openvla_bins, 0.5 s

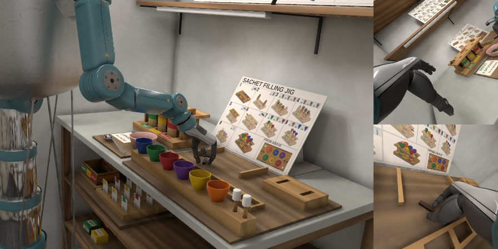R 58 120 1381, -3 89 45, 98 12 -17, 11, tips 15 28 125, 15 65 126, 6 44 74. L -490 -219 1692, 43 82 36, -86 50 -10, 96, tips 15 12 123, 21 -106 124, 4 -106 125. Base. Camera 495, 7 -96 -26

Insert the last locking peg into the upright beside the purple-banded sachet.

128 128 128 128 128 128 0 127 137 127 129 119 128 128 128 128 128 128 128 128 128 128 255 128 128 128 128 128 128 128 128 128 128 128 128
